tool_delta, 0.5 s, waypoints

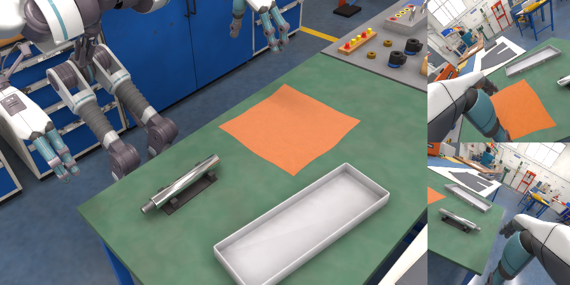R -386 569 627, 11 99 4, 66 -5 -75, 119, tips 21 -14 152, 30 130 154, 6 130 155. L 72 501 969, 0 100 0, -74 0 67, 119, tips 22 14 152, 30 -130 154, 6 -130 154. Camera 744, -5 66 75, 100 7 0

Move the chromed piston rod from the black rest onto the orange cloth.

R480514513498510506500 L500500501500500500500
